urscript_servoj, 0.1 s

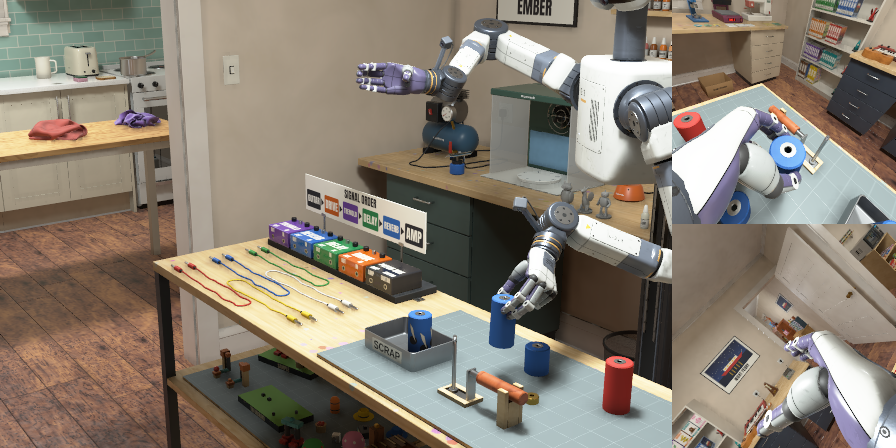R joints 122 55 -126 124 -19 -45 -151, 600 -116 567, 50 87 7, 85 -50 14, 96, tips 15 -12 123, 21 106 124, 4 106 125, -13 107 122, -28 104 102. L joints -17 19 3 131 -27 -83 114, 429 402 171, 69 6 -72, 9 -100 0, 43, tips 15 -17 124, 24 -75 125, 7 -76 125, -10 -41 58, -21 -40 53. Torso joints 809. Base. Camera 884 2024 827, -7 -96 -28, -100 8 -1
servoj([2.1369, 0.9596, -2.1921, 2.1592, -0.3350, -0.7872, -2.6321]) # right
rq_move(0) # right
set_thumb([0.015, -0.012, 0.123]) # right
set_index([0.021, 0.106, 0.124]) # right
set_middle([0.004, 0.106, 0.125]) # right
set_ring([-0.013, 0.107, 0.122]) # right
set_little([-0.028, 0.104, 0.102]) # right
servoj([-0.2999, 0.3257, 0.0531, 2.2885, -0.4701, -1.4515, 1.9943]) # left
rq_move(141) # left
set_thumb([0.015, -0.017, 0.124]) # left
set_index([0.024, -0.075, 0.125]) # left
set_middle([0.007, -0.076, 0.125]) # left
set_ring([-0.010, -0.041, 0.058]) # left
set_little([-0.021, -0.040, 0.053]) # left
set_torso([0.809])
set_base([0.000, 0.000, 0.0000])

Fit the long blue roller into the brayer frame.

servoj([2.1351, 0.9597, -2.1921, 2.1588, -0.3371, -0.7874, -2.6312]) # right
servoj([-0.1956, 0.3735, 0.0924, 2.3486, -0.3705, -1.5699, 1.8870]) # left
rq_move(180) # left
set_thumb([0.016, -0.033, 0.122]) # left
set_index([0.023, -0.067, 0.124]) # left
set_middle([0.006, -0.067, 0.123]) # left
set_ring([-0.010, -0.041, 0.057]) # left
set_base([0.000, 0.000, -0.0002])
